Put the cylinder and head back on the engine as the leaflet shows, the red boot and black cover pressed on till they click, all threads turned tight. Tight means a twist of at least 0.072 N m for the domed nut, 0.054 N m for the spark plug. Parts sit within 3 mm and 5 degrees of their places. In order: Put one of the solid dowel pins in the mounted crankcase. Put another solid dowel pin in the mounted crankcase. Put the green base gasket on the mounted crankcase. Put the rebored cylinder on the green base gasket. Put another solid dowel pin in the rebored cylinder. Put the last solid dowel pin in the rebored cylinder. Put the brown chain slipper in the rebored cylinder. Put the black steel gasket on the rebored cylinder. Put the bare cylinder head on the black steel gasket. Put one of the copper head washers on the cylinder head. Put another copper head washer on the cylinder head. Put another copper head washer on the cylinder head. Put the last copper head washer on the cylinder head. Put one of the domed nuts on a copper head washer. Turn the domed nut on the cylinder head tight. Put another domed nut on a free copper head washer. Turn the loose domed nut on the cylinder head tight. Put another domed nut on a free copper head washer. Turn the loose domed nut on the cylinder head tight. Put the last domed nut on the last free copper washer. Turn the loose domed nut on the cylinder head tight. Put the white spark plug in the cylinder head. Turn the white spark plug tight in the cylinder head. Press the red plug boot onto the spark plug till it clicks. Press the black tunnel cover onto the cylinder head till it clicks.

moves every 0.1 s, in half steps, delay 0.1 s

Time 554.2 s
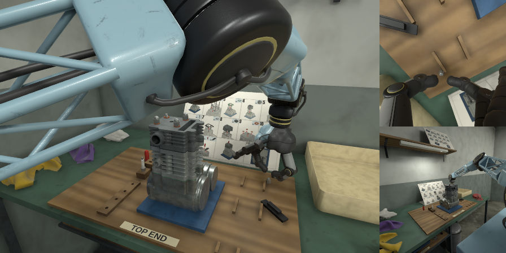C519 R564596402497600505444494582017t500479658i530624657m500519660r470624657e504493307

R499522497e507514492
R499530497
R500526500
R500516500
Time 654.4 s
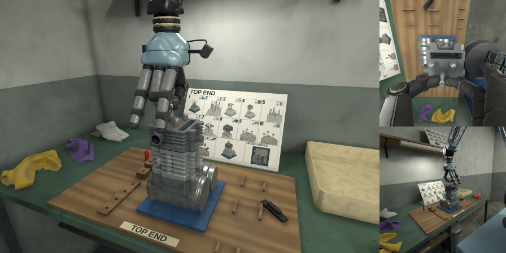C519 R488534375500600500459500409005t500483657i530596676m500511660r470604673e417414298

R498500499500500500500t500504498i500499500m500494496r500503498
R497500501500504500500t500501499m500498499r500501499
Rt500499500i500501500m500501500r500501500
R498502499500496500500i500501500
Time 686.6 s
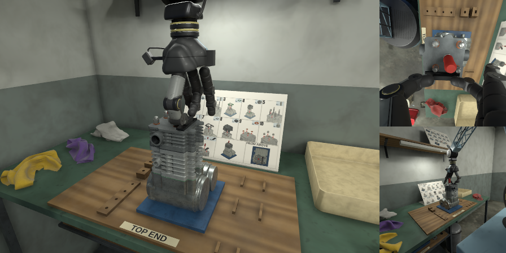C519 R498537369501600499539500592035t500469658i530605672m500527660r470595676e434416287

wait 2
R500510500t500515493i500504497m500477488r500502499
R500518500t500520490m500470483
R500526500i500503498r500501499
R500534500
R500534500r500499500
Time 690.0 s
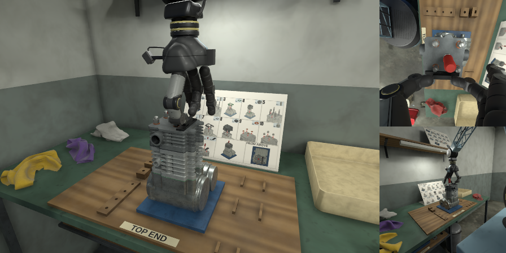C519 R498537369502600499539500592040t500467658i530609669m500530660r470598674e434416287

Ri500512491r500521488
Rr500513491
Ri500508493r500510492
Ri500505496r500507494
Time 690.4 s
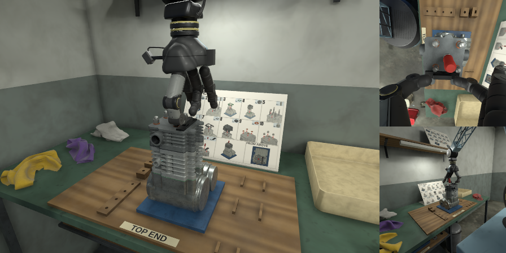C519 R498537369501600499539500592045t500464658i530620662m500533660r470619662e434416287

R500496500t500498501i500505496m500503501
R500478500t500495506m500506506
R500456500t500491512m500509512r500501499e485494485
R498432499t500489515i500502498m500510515r500501499
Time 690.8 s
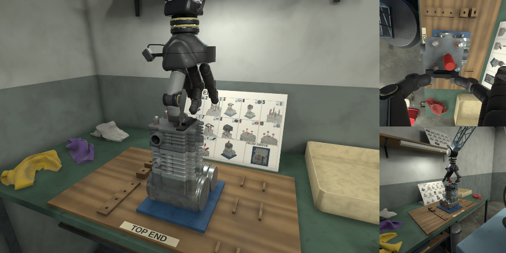C519 R498533369501600499539500592056t500460664i530623659m500539667r470624658e432416286

R497414496t500489512m500510511
R486398488t500492507m500507506
R474390477m500504502
R470396472i500503497
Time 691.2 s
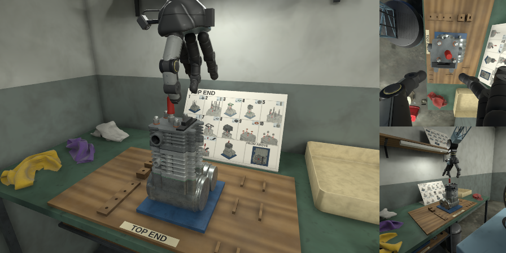C519 R495513367502600500539500592079t500447677i530623659m500550678r470624657e422412282

R473412474t500500499
R479436480
R485456485
R493478492
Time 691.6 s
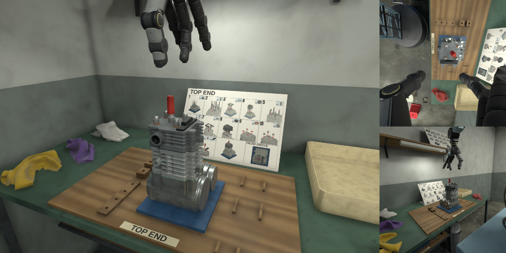C519 R490498362502600500539499592079t500447676i530622659m500550678r470625657e412410278

R499494497
hold
hold
hold
hold
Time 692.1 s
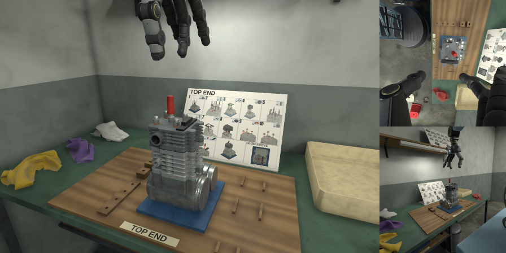C519 R490497362501600499539500592079t500448676i530622659m500550678r470625657e412410278

hold
R500502500
hold
hold
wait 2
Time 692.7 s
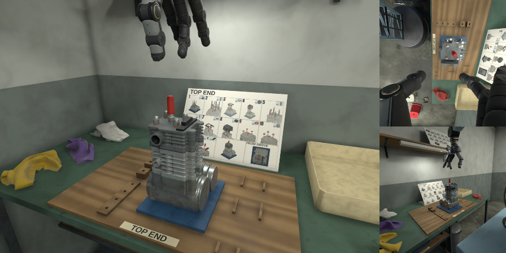C519 R490498362501600499539500592079t500448676i530622659m500550678r470625657e412410278

hold
hold
hold
hold
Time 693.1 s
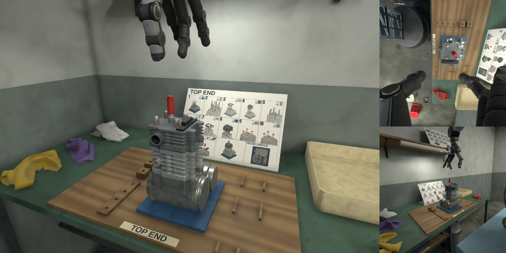C519 R490498362501600499539500592079t500448676i530622659m500550678r470625657e412410278

hold
hold
hold
hold
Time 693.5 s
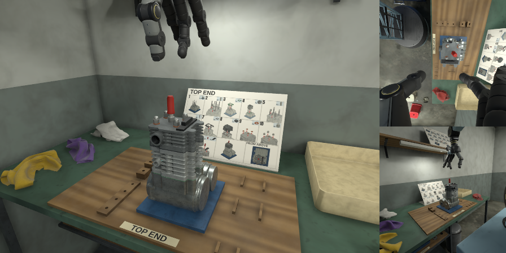C519 R490498362501600499539500592079t500448676i530622659m500550678r470625657e412410278

done
